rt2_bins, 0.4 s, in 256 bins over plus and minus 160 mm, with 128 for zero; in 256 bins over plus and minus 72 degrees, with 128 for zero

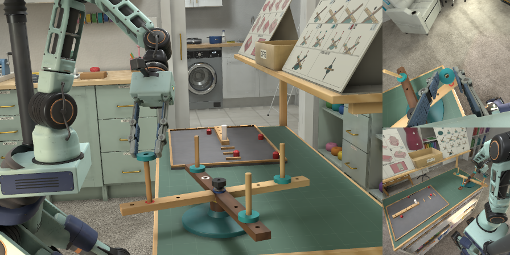R 305 -365 946, -13 -67 -73, -98 20 -1, 40. Base. Camera 336 -1324 1204, 7 97 -22, 100 -8 -4

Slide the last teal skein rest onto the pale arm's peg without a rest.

0 128 128 115 128 128 128 203 128 128 128
